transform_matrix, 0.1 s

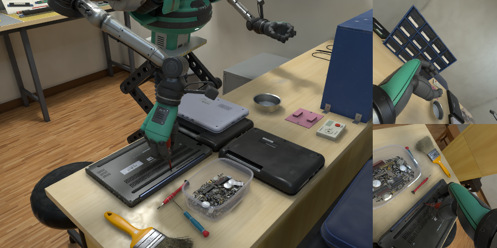R 336 -533 82, -13 28 -95, 4 -96 -29, 9, tips 15 32 124, 24 57 125, 6 56 124, -10 44 56, -22 42 50. L 363 212 207, 37 -93 -2, -93 -36 -3, 42, tips 15 -18 124, 23 -75 126, 6 -75 125, -10 -40 66, -21 -39 60. Base. Camera 765 -1092 584, -47 72 -51, 84 54 -2
right matrix: 0.991 0.041 -0.130 0.336 0.077 -0.956 0.284 -0.533 -0.113 -0.292 -0.950 0.082; gripper: 0.009; thumb: 0.015 0.032 0.124; index: 0.024 0.057 0.125; middle: 0.006 0.056 0.124; ring: -0.010 0.044 0.056; little: -0.022 0.042 0.050
left matrix: -0.023 -0.931 0.365 0.363 -0.031 -0.365 -0.931 0.212 0.999 -0.032 -0.020 0.207; gripper: 0.042; thumb: 0.015 -0.018 0.124; index: 0.023 -0.075 0.126; middle: 0.006 -0.075 0.125; ring: -0.010 -0.040 0.066; little: -0.021 -0.039 0.060
base: 0.000 0.000 0.000

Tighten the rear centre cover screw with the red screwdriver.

right matrix: 0.991 -0.087 -0.100 0.336 -0.053 -0.952 0.302 -0.532 -0.121 -0.294 -0.948 0.080; gripper: 0.001; thumb: 0.014 0.048 0.120; index: 0.021 0.049 0.121; middle: 0.006 0.050 0.122; little: -0.021 0.042 0.050
left matrix: -0.022 -0.931 0.365 0.363 -0.031 -0.364 -0.931 0.211 0.999 -0.032 -0.021 0.207; thumb: 0.015 -0.018 0.125; ring: -0.010 -0.041 0.066
